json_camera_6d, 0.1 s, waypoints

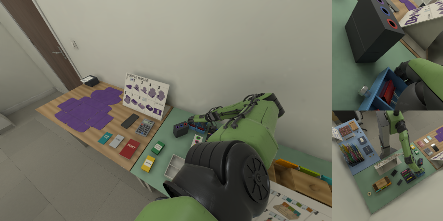R 241 122 860, 9 61 79, -89 -30 34, 96, tips 17 -24 116, 21 118 116, 4 116 120, -13 116 117. Base. Head -49 46. Camera 724, 0 -70 -72
{"arm": {"position": [0.241, 0.122, 0.860], "rotation": [-0.447, 0.730, -0.517, -0.890, -0.305, 0.338], "gripper": 0.096, "thumb": [0.017, -0.024, 0.116], "index": [0.021, 0.118, 0.116], "middle": [0.004, 0.116, 0.120], "ring": [-0.013, 0.116, 0.117]}, "base": [0.000, 0.000, 0.000], "head": [-0.851, 0.800]}

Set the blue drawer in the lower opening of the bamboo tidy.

{"arm": {"position": [0.240, 0.113, 0.852], "rotation": [-0.447, 0.729, -0.518, -0.891, -0.314, 0.328], "gripper": 0.096, "thumb": [0.012, -0.018, 0.118], "index": [0.021, 0.104, 0.122], "middle": [0.004, 0.106, 0.122], "ring": [-0.012, 0.106, 0.120]}, "base": [0.000, 0.000, 0.000], "head": [-0.845, 0.800]}
